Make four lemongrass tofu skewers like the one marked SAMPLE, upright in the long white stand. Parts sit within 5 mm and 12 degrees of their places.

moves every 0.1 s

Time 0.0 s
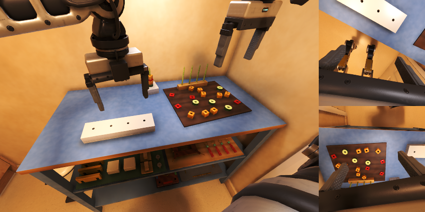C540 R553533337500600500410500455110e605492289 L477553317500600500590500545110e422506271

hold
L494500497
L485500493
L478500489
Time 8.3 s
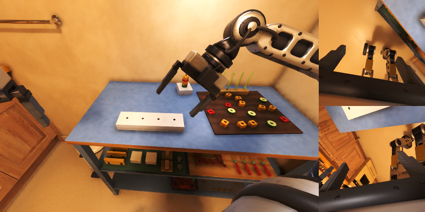C540 R513556319444582488583555489110e610532301 L424553291500600500590500545110e383512233

R524515527522499481500
R523509528521501482500e496497506
R523504528520503483500e496496506
R522499528518503485500e496495504 Le500501500
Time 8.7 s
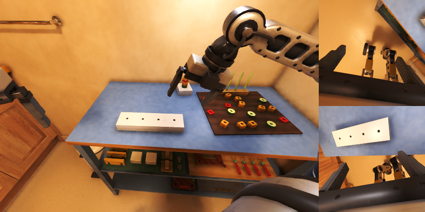C540 R524560331468593517595532501110e608531304 L424554291500600500590500545110e383512233

R521495527517504486500
R520491525517505487500
R518490522515505489500
R516489519513505490500
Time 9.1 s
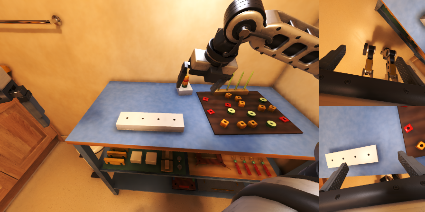C540 R532556342488591540599513500110e606530305 L424553291500600500590500545110e383512233

R515488516512505491500
R513487514511505493500e498495501
R511488512510505494500
R509490509508504495500
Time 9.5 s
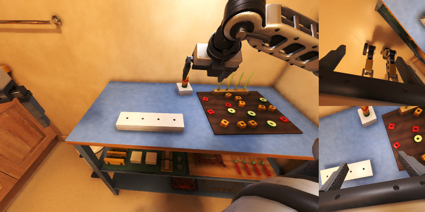C540 R538551348501583555600503494110e605528307 L424553291500600500590500545110e383512233

R507492507506503496500
R506493505505502497500
R504495503504502498500
R502498502
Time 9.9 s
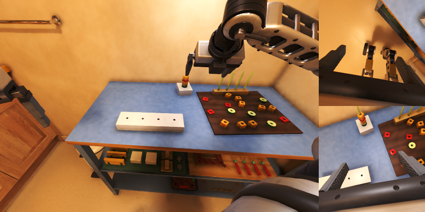C540 R540548350506579561600500491110e605528307 L424553291500600500590500545110e383512233

hold
R500500500
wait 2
R508505506500500500460
R518512513500499500460
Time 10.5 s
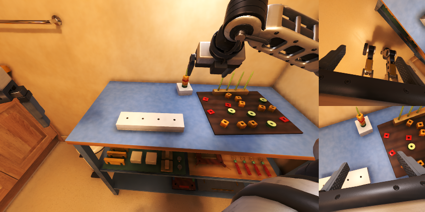C540 R543549352506579561600500491090e606528306 L424553291500600500590500545110e383512233

R527518519500499500460
R532521524500498500460
R534523527500497500463
R535524527
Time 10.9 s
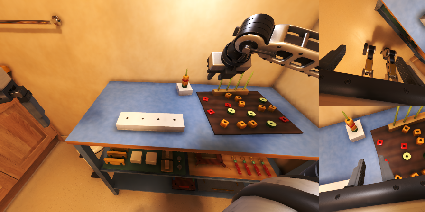C540 R557559363504580560600500494030e614530294 L424553291500600500590500545110e383512233

R534524528501498500500
R534524529501497500500
R533525529500497500500
R532525529500497500500
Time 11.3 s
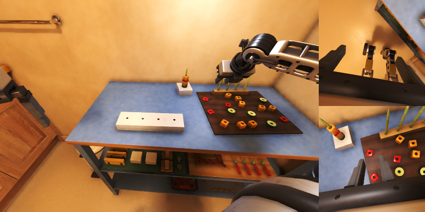C540 R572570376501579561600500498030e618529287 L424553291500600500590500545110e383512233

R531525531500497500500
R530525532501497500500
R526525532
R521524532500499500500
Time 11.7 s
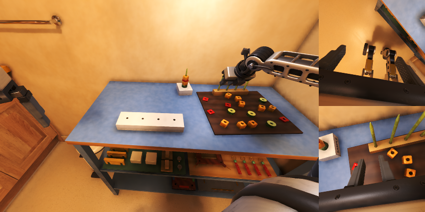C540 R585581390499579561600500501030e616530290 L424553291500600500590500545110e383512233

R513519527
R506513520
R501507510
R499502503
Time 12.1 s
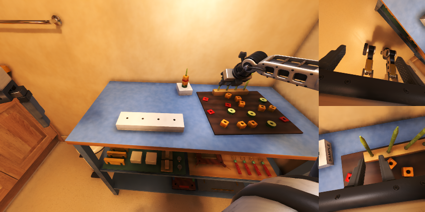C540 R587586397499579561600500502030e613533296 L424553291500600500590500545110e383512233

hold
hold
hold
R499510508
R499520516500499501500
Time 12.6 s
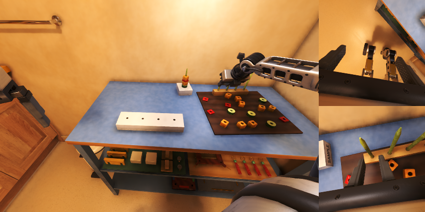C540 R587589399499579561600500502030e612533298 L424553291500600500590500545110e383512233

R499521519
R499515518e488505517
R499508510e492501511
hold
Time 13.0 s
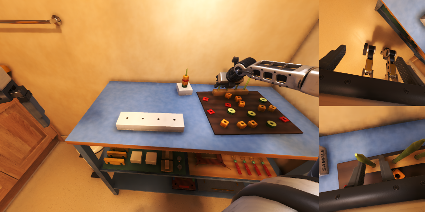C540 R587595405498579561600501503030e607536304 L424553291500600500590500545110e383512233

hold
R500499500
R500500501500500499477
hold
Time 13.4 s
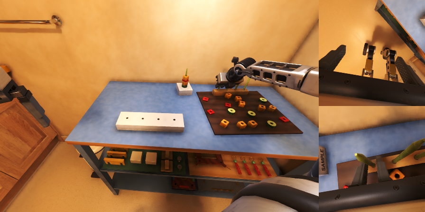C540 R587595405499579561600500503008e607536304 L424553291500600500590500545110e383512233

hold
hold
R500498500
R500490499500500500497
R500481499500500500506
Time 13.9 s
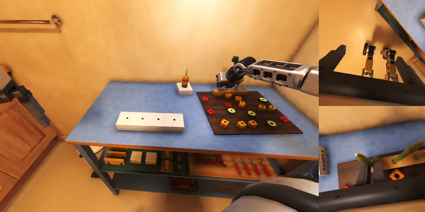C540 R587593405499579561600500503007e608535304 L424553291500600500590500545110e383512233

R498470499
R494464497
R479471490
R463483483
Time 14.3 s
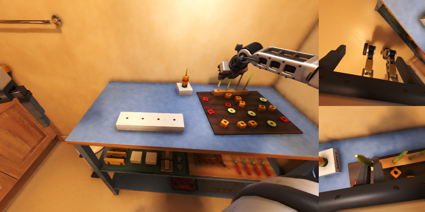C540 R582580403499579561600500503008e609533302 L424553291500600500590500545110e383512233

R455491480
R454495480
R454497480
R454498479500501501500
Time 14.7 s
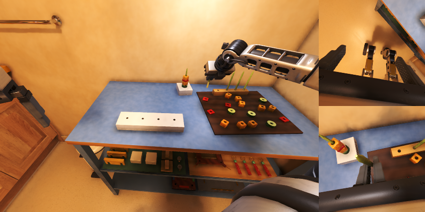C540 R562576394499579561600500502008e608533303 L424553291500600500590500545110e383512233

R453498479
R454499479500501500500e486500516
R454499479e484499517
R454499479499501500500e479500520
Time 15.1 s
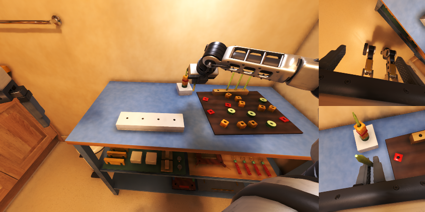C540 R541576384499579562600500501008e602533310 L424553291500600500590500545110e383512233

R454501479
R454501479500501500500
R454501479500501500500
R454501479500501500500
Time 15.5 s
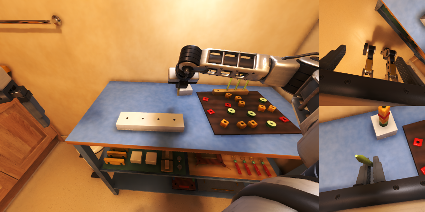C540 R521576375501579561600500499008e590535319 L424553291500600500590500545110e383512233

R454502479500501500500
R454503479e461500518
R454503479500501500500
R454503480
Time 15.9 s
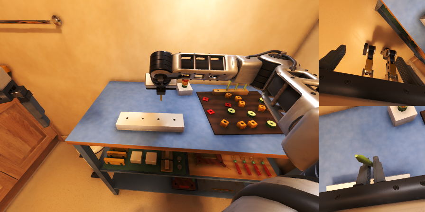C540 R500577365502579562600500497008e572536328 L424553291500600500590500545110e383512233

R455505479499501501500
R455505479
R455506479
R455508480
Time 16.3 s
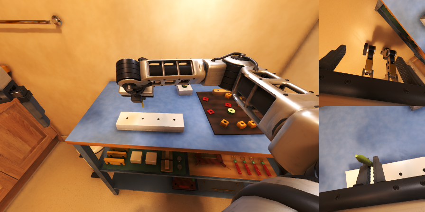C540 R480579356502579561600500496008e551538331 L424553291500600500590500545110e383512233

R460510482501500500500
R468512485
R480513490500500500500
R490513496
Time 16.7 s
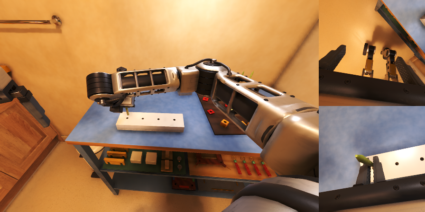C540 R466584349503579561600500496008e536542329 L424553291500600500590500545110e383512233

R497509499
hold
hold
hold
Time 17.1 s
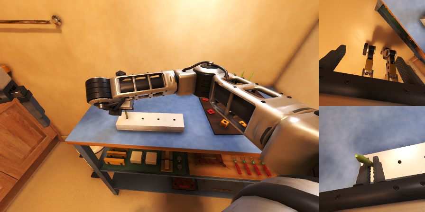C540 R465587349502579561600500496008e535543329 L424553291500600500590500545110e383512233

R500500500499500500500
hold
R500502500499500500500
R500503500
